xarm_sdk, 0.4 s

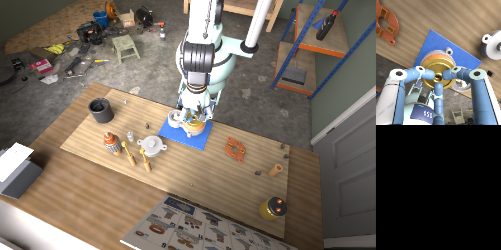R 391 104 905, 1 3 -100, 1 -100 -3, 17, tips 0 -17 132, 14 8 132, -15 9 133. Base. Camera 782 206 1438, -54 -17 -82, -36 93 4
arm.set_servo_cartesian([391.3, 104.2, 904.8, -178.3, -0.9, 0.5])
arm.set_gripper_position(104)
arm.move_thumb(0.0, -16.6, 132.3)
arm.move_index(13.7, 8.1, 132.0)
arm.move_middle(-15.3, 8.8, 132.5)
base.move(0.0, 0.0, 0.0)

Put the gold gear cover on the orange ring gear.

arm.set_servo_cartesian([391.4, 104.2, 903.2, -178.3, -0.9, 0.5])
arm.set_gripper_position(144)
arm.move_thumb(0.0, -20.3, 132.2)
arm.move_index(16.7, 10.2, 132.0)
arm.move_middle(-18.3, 10.9, 132.6)
